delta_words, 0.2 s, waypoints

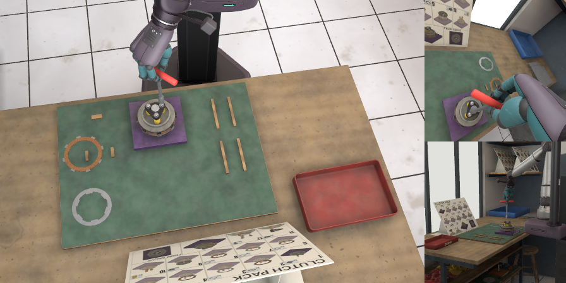R -90 868 584, 3 100 5, -64 6 -77, 0, tips 16 39 123, 23 54 124, 6 54 124, -10 43 56, -22 41 51. Base. Camera 1949, 4 90 42, 100 -4 0

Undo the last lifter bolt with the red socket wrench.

R right 1 down 3 away 6 cw 14t501512496i499494498m499495498r500499500l501499501 B500500500
